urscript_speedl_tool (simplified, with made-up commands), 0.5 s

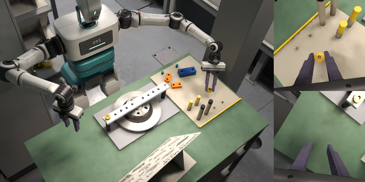R -266 1200 706, 0 100 0, 90 0 -44, 44. L 481 1346 1063, -1 87 -50, -100 1 4, 29. Base. Camera 1414, 3 79 61, 100 -3 0

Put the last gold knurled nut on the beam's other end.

right: speedl(in_tool([0.000, 0.000, 0.000, 0.00, 0.00, 0.00]), a=5)
right: rq_move(168)
left: speedl(in_tool([0.075, 0.206, -0.069, -0.05, 0.01, 0.09]), a=5)
left: rq_move(254)
set_base([0.000, 0.000, 0.000])
